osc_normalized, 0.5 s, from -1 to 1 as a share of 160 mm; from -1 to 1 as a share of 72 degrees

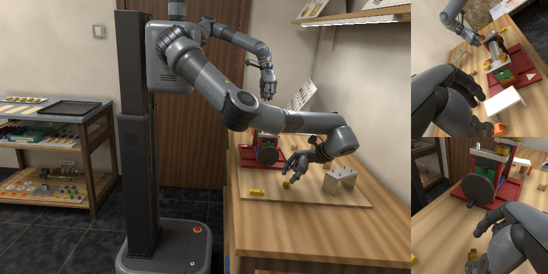R 494 -218 814, -46 -14 -88, -14 99 -8, 23, tips 16 19 123, 26 74 125, 6 44 75, -13 40 67. L 448 269 985, 0 0 -100, -28 96 0, 35, tips 17 -21 123, 26 -72 124, 6 -72 124, -13 -40 67. Base. Camera 238 -1076 1283, -5 93 -37, 100 7 4

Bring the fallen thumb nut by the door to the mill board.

[0.007, 0.003, -0.011, -0.039, 0.059, 0.187, 0.54, 0.000, 0.000, 0.000, 0.000, 0.000, 0.000, 0.000, 0.000, 0.000, 0.000, 0.000, 0.000, 0.000, 0.000, 0.000, 0.000, 0.000, 0.000, 0.27, 0.000, 0.000, 0.000, 0.000, 0.000, 0.000, 0.000, 0.000, 0.000, 0.000, 0.000, 0.000, 0.000, 0.000, 0.000]
